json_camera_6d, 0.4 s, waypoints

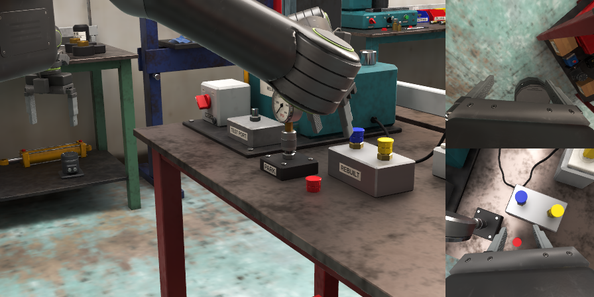R 206 -39 1183, 29 78 55, 77 15 -62, 55. L -435 -72 1605, 3 96 27, 95 6 -32, 110. Camera 405, -3 -96 -27
{"right": {"position": [0.206, -0.039, 1.183], "rotation": [0.564, -0.608, 0.558, 0.772, 0.148, -0.619], "gripper": 0.055}, "left": {"position": [-0.435, -0.072, 1.605], "rotation": [0.325, -0.263, 0.908, 0.945, 0.063, -0.320], "gripper": 0.110}}

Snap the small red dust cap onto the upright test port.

{"right": {"position": [0.165, 0.029, 1.176], "rotation": [0.727, -0.558, 0.400, 0.588, 0.205, -0.783], "gripper": 0.055}, "left": {"position": [-0.435, -0.072, 1.606], "rotation": [0.325, -0.264, 0.908, 0.945, 0.063, -0.320], "gripper": 0.110}}
